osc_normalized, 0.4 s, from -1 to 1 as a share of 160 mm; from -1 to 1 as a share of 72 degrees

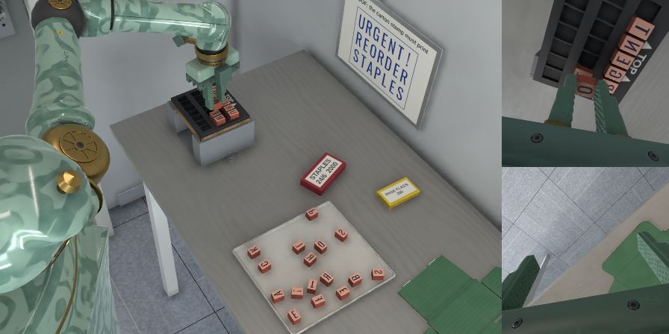R 467 -227 262, 0 0 -100, 0 100 0, 110. L 268 645 140, 1 -1 -100, 74 68 0, 21. Base. Camera 365 -373 1066, -1 66 -75, 100 2 0

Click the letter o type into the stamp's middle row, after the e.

[0.000, 0.000, 0.000, 0.000, 0.000, 0.000, -1.00, -0.060, 0.062, -0.042, -0.001, -0.002, -0.104, 1.00, 0.000, 0.000, 0.000]
